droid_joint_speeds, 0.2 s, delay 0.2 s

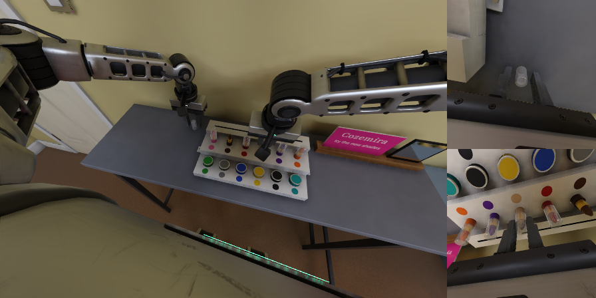R joints 99 17 -108 111 76 -73 93, 405 -12 90, 28 2 -96, -7 100 0, 19. L joints 89 50 -107 95 -92 72 -131, 463 258 26, 0 0 -100, -7 100 0, 35. Torso joints 421. Base. Head 18 55. Camera 108 22 443, 54 18 -82, 31 -95 0

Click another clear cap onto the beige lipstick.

[0.00, 0.00, 0.00, 0.00, -0.01, 0.00, 0.00, 0.92, 0.00, 0.00, 0.00, 0.00, 0.00, 0.00, 0.00, 0.68, 0.002, 0.000, 0.000, 0.00, 0.00, 0.00]
